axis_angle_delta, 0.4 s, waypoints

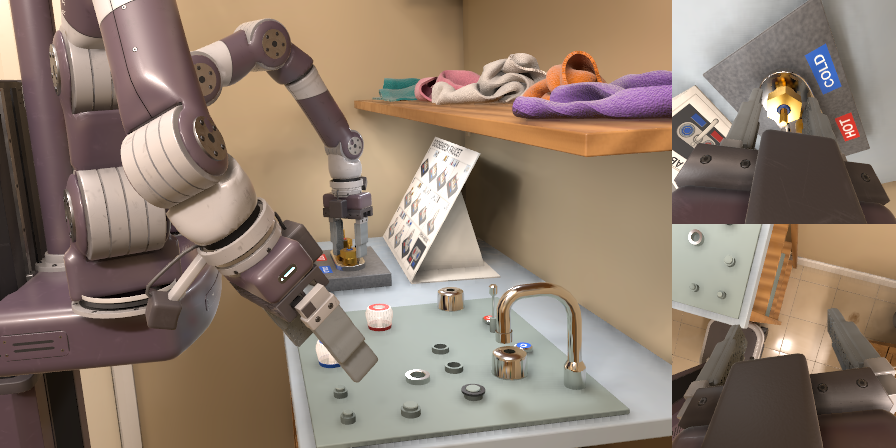R 276 -393 187, 50 23 -83, 43 -90 1, 94. L 400 399 69, 0 -1 -100, -76 64 0, 48. Base. Camera 230 -969 423, 10 97 -21, 99 -12 -6

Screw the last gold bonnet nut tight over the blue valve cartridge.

right position: 0.0 -0.1 0.0; rotation: -0.43 -0.18 0.89 0.5
left position: 0.0 0.0 0.0; rotation: 0.00 0.01 1.00 41.0
base: 0.0 0.0 0.0
